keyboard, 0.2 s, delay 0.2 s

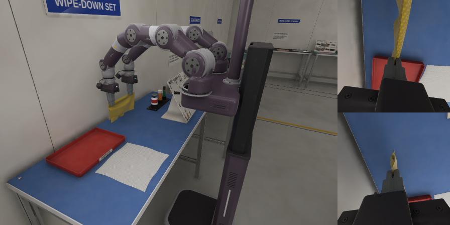R -245 436 1171, -1 100 -1, 89 0 -45, 2. L -324 437 1002, -1 100 0, 89 1 -45, 3. Base. Camera 608, 1 44 90, 100 -2 0

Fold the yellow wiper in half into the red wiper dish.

R> a1 s1 x2 L> a1 s1 z3 B 7 46 0.0
